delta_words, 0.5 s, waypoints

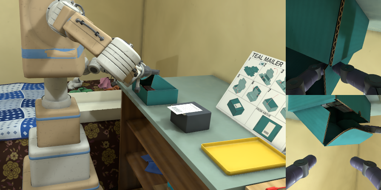R 37 345 1263, 29 25 92, -95 1 30, 50, tips 0 -33 146, 0 33 146. L 7 427 1500, 98 8 -19, 17 23 96, 0, tips 0 6 144, 0 -8 147. Base. Camera 1336, 2 34 94, 100 -5 0

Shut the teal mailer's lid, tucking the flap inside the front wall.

R left 18 up 33 away 84 tipnear 36 ccw 16 tipright 10 open 1t500500500i500500500 L down 1 tipaway 0 open 1t500490496i500527483 B500500500
